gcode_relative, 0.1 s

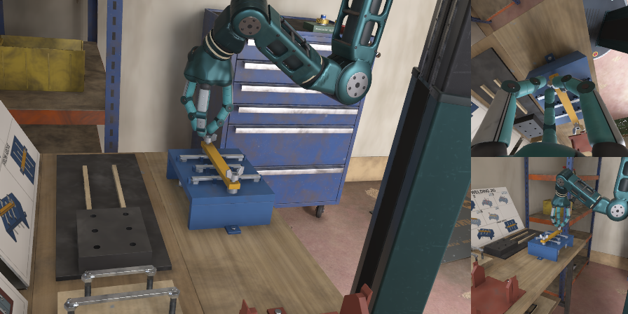R 356 109 113, 0 0 -100, -88 47 0, 14, tips 0 -15 152, 12 7 152, -14 8 152. Base. Camera 213 987 442, 7 -91 -40, -98 -14 13

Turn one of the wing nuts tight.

G91 G1 X0.0 Y-0.1 Z0.9 A-0.3 B-0.4 C0.5 S16.3
